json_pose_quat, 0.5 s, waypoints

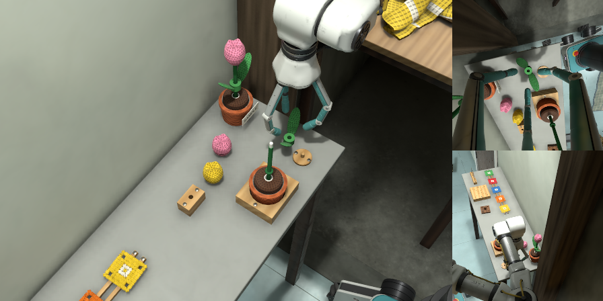R 448 -169 71, 0 0 -100, -63 77 0, 53, tips 0 -33 200, 28 16 199, -28 16 199. Camera 245 423 911, 28 -47 -84, -88 -48 -3
{"arm": {"position": [0.448, -0.169, 0.071], "rotation": [0.001, 0.337, -0.941, 0.000], "gripper": 0.053, "thumb": [0.000, -0.033, 0.200], "index": [0.028, 0.016, 0.199], "middle": [-0.028, 0.016, 0.199]}}

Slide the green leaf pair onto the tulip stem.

{"arm": {"position": [0.447, -0.169, 0.014], "rotation": [0.002, 0.337, -0.941, 0.001], "gripper": 0.052, "thumb": [0.000, -0.031, 0.200], "index": [0.027, 0.016, 0.199], "middle": [-0.027, 0.016, 0.199]}}
